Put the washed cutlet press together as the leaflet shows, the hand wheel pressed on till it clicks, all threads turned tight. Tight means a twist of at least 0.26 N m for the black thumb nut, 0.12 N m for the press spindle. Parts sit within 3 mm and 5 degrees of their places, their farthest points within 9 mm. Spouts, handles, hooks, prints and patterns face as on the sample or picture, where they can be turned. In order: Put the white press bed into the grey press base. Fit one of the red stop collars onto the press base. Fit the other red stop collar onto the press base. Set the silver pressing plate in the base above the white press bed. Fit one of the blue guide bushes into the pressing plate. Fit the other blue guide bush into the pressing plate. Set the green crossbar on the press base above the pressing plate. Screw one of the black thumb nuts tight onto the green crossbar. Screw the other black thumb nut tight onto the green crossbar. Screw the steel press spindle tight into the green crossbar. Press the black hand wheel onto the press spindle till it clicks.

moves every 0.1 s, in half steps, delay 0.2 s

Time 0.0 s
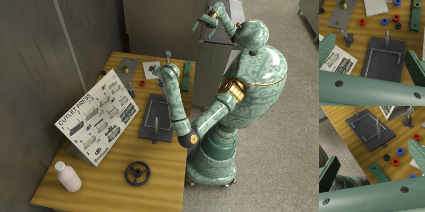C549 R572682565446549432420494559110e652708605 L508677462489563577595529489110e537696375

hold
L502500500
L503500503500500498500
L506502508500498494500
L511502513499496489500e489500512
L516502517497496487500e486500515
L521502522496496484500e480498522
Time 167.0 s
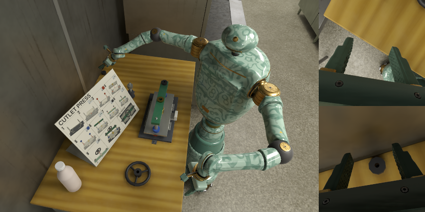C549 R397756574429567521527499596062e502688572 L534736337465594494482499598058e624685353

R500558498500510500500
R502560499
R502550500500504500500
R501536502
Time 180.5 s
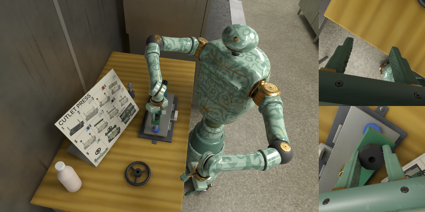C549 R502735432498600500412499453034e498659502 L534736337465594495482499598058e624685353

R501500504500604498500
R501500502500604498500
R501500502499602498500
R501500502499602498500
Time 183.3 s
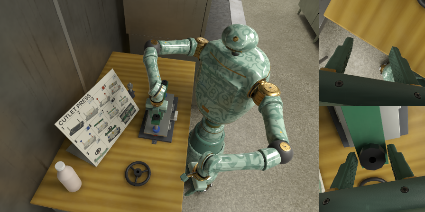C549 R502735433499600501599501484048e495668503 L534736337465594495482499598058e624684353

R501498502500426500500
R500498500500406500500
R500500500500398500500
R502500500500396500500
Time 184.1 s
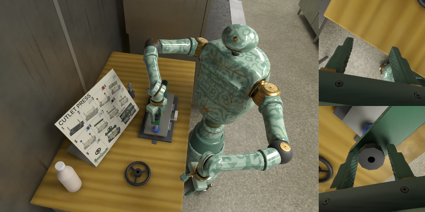C549 R502735433499600501562500578048e496666503 L534736337465594495482499598058e624684353

R500498500500394502500
R500498500500396502500
R502500500500394500500
R502500500500394500500
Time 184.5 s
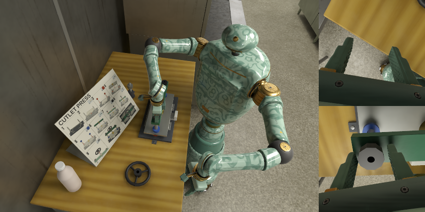C549 R502735433499600501489499599048e496664503 L534736337465594495482499598058e624684353

R500498500500394500500
R500498502500396500500
R500500502498396500500
R502500500498394500500
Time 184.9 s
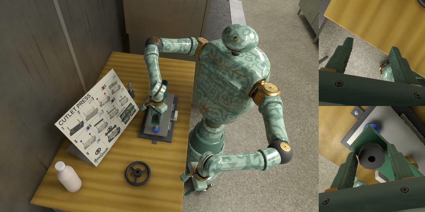C549 R502735433499600501422499563048e497663502 L534736337465594494482499598058e624684353

R502498500500394502500
R502498500500394502500
R500498500500394500500
R500500500500396500500
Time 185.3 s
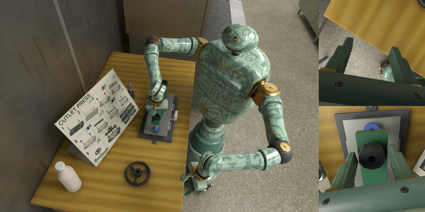C549 R502735433499600501400499501048e497662503 L534736337465594494482499598058e624684353

R500500502500394500500
R501500502500394500500
R502498500500394500500
R502498500500394500500
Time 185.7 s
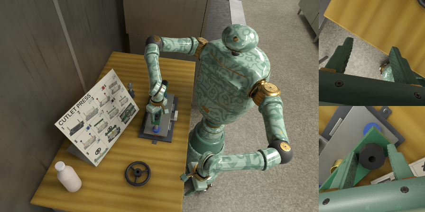C549 R502735433499600501436500423048e497661502 L534736337465594495482499598058e624684353

R500498500500394500500
R500500500500394500500
R500500500500402500500
R500498502498410500500
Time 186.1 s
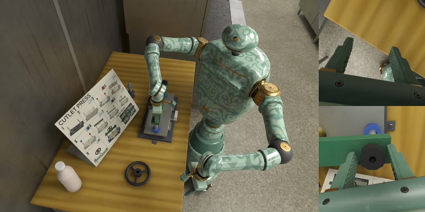C549 R502735433499600501500501400048e498660502 L534736337465594495482499598058e624684353

R500498502498432500500
R501500502500466500500
R502500500
hold
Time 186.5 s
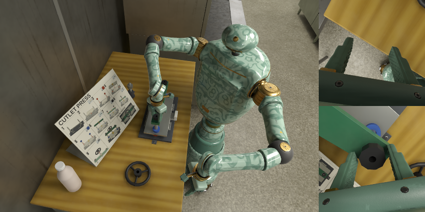C549 R502735433500600500567500426048e498660502 L534736337465594495482499598058e624684353

R500498500500500500460
R500498502500500500460
R501500502500500502460
R501500502500500500490
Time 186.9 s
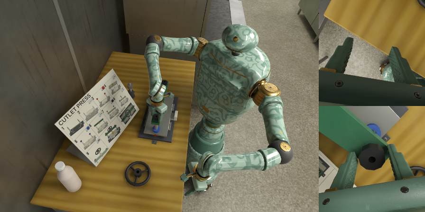C549 R502735433500600501570501429048e498660502 L534736337465594495482499598058e624684353

R501500502500514500490
R500500502500544500490
R500500502500574500500
R500500502500592500500
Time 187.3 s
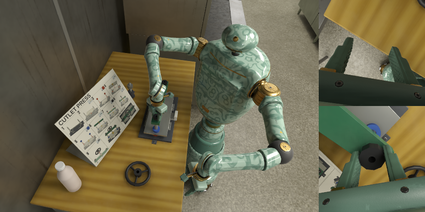C549 R502735433499600501567501426036e498660502 L534736337465594495482499598058e624684353

R500500502500602500500
R500500502500604500500
R501500502500604498500e500500500
R501500502500604498500
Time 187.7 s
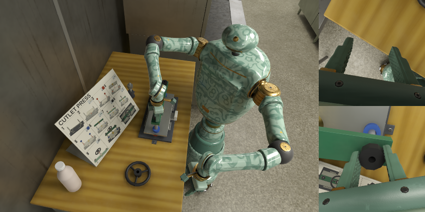C549 R502735432499600500511501401036e498661502 L535736337465594495482499598058e624684353

R501500502500604500500
R501500502500602500500
R501500502500604498500
R501500502500606498500
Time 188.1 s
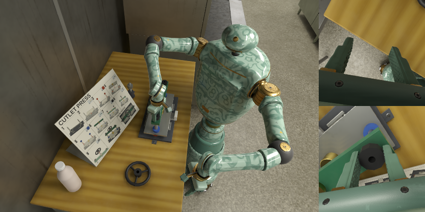C549 R502735432499600500439500421035e498661502 L534736337465594495482499598058e624685353

R501500502502604500500
R501500502502604499500
R501500502500604498500
R501500502502604499500
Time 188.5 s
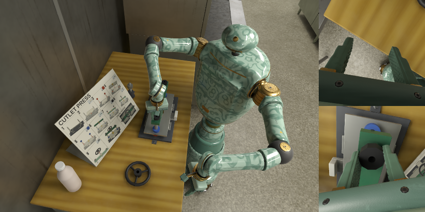C549 R502735432499600500401499486034e497662503 L534736337465594495482499598058e624684353

R501500502502602499500
R501500502500604498500
R501500502500604498500
R501500502500604498500
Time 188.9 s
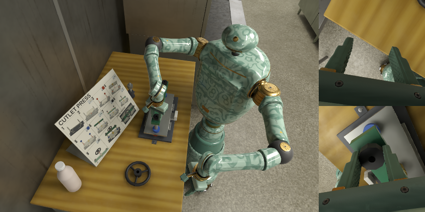C549 R502735432498600500419499559034e497663503 L534736337465594495482499598058e624684353

R501500502500604498500
R501500502500604498500
R501500502499604498500
R501500502499604498500
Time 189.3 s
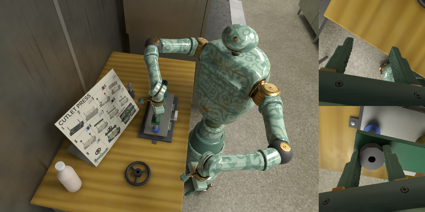C549 R502735432498600501482499598034e496664503 L534736337465594495482499598058e624684353

R501500502499604498500e498506500
R501500502499602498500
R501500502499604498500
R501500502499604498500
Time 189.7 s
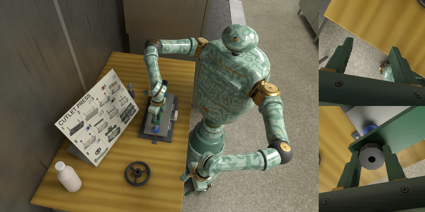C549 R502735432498600501556500583034e496666503 L534736337465594495482499598058e624684353

R501500502499600498500
R501500502499590498500
R501500502499566498500
R501500502498532500500
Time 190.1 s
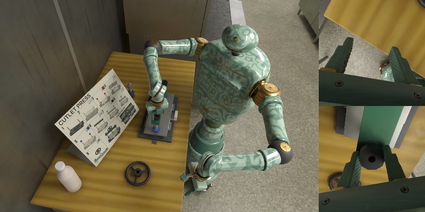C549 R502735432498600501595501530034e495668503 L534736336465594495482499598058e624685353

hold
hold
R501500502498500500514
hold
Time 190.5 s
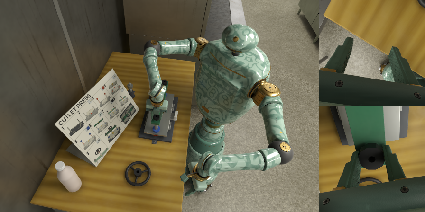C549 R502735432499600501600501492034e495669503 L534736336465594495482499598058e624684353

hold
hold
R500498500498496500500
R500498500500470500500
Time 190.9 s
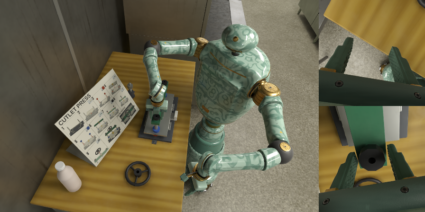C549 R502735433499600501600501491048e495669504 L534736337465594495482499598058e624685353

R500498500500438500500
R502498500500414500500
R502500500500402500500
R502500500500396500500
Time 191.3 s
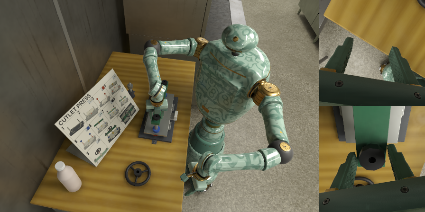C549 R502735433499600501600501507048e495668504 L534736337465594495482499598058e624684353

R500500500500394500500
R500498500500396500500
R500498500498396501500
R501498502498394501500
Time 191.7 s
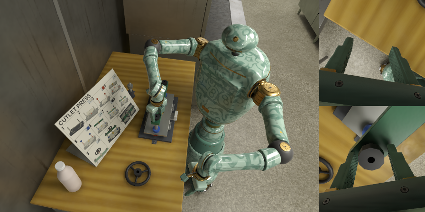C549 R502735433500600501563499578048e496667503 L534736337465594494482499598058e624684353

R501500502500394500500
R500500500500394500500
R500498500500396500500
R500498500500394500500
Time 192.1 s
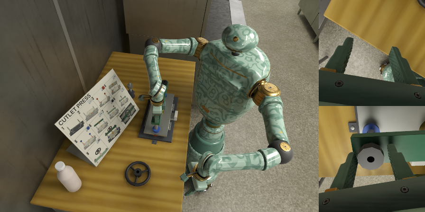C549 R502735433499600500500500600048e496665503 L534736337465594494482499598058e624684353

R501498502500394502500
R501500502498394501500
R502500500498396500500
R500498500500394500500
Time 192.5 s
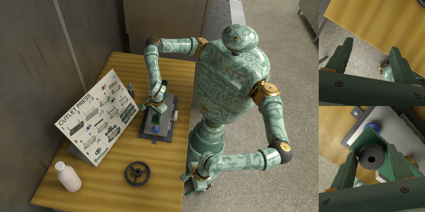C549 R502735433499600501429499571048e497663503 L534736337465594495482499598058e624684353

R500498500500394500500
R500498500500394500500
R502500500500394500500
R502500500500394500500
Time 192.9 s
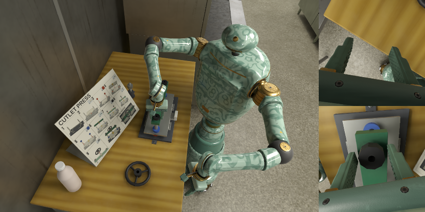C549 R502735433499600501400499492048e497662503 L534736337465594495482499598058e624684353

R500500500500394500500
R500498502498396501500
R501498502498396501500
R501500502500396500500
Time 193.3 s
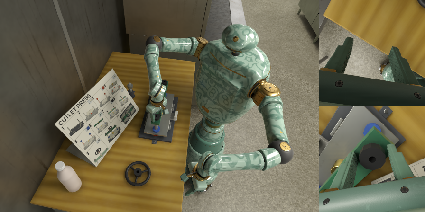C549 R502735433499600501436500424048e497662502 L534736337465594494482499598058e624684353

R502500500502394500500
R500498500500394500500
R500498500500396500500
R500498502500406500500
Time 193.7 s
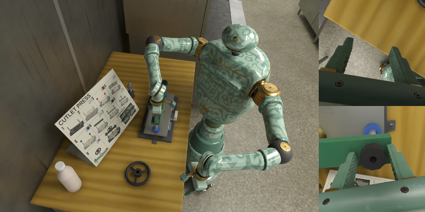C549 R502735433499600501508501400048e498661502 L534736337465594494482499598058e624684353

R500500500500418500500
R500500500500450500500
R502500500500480500500
hold
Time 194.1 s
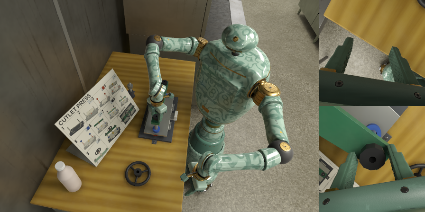C549 R502735433499600501570501428048e498660502 L534736337465594494482499598058e624684353

R500498502500500500460
R500498502500500500460
R500498500500500502490
R500498500500500500490
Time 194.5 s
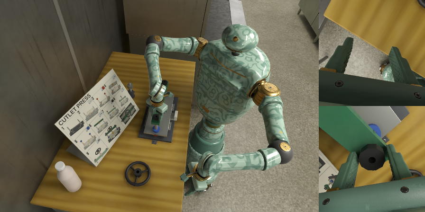C549 R502735433499600501576501435045e498660502 L534736337465594495482499598058e624684353

R500498500500504500490
R500498502500530500500
R500498502500562500500
R500498502500586500500e502494500
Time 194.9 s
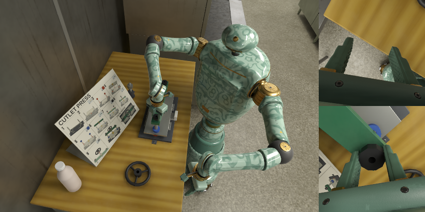C549 R502735433499600501574501432036e498660502 L534736337465594494482499598058e624684353

R500498502500598500500
R500498502500602500500
R500498502500606500500
R500498502500608500500
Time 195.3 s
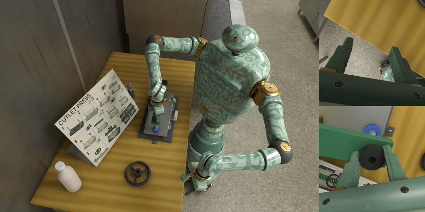C549 R502735433499600501528501404036e498660502 L535736337465594495482499598058e624685353

R500498502500606500500
R500498502500606500500
R499498504500606498500
R499498504502606499500
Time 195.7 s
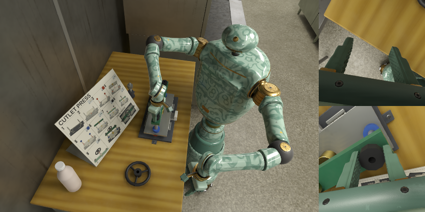C549 R502735432499600500444499417036e498660502 L535736337465594495482499598058e624685353

R501498504502606499500
R501498502500604500500
R501498502500606500500
R501498502500606498500
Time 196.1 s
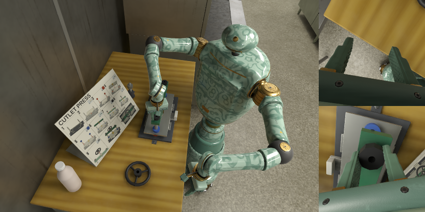C549 R502735432499600500402499481034e497661502 L534736337465594495482499598058e624685353

R501498502500604498500
R501498502500606498500
R501498502500608498500
R501498502500606498500
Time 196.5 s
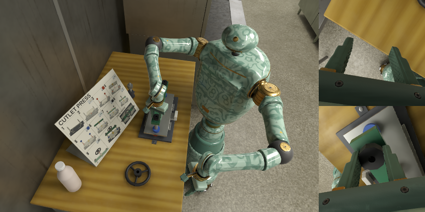C549 R502735432498600500417499555034e497663503 L534736337465594495482499598058e624685353

R501498502500606498500
R501498502500604498500
R501498502499606498500
R501498502499606498500
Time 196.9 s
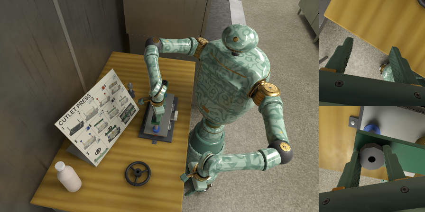C549 R502736432498600501480499598034e497664503 L534736337465594495482499598058e624685353

R501498502499606498500
R501498502499606498500
R501498502499606498500
R501498502499604498500
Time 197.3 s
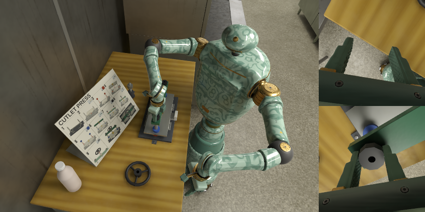C549 R502736432498600501555500584034e496666503 L534736336465594495482499598058e624685353

R501498502498604500500
R501498502498596500500
R501498502498582500500
R501498502498550500500
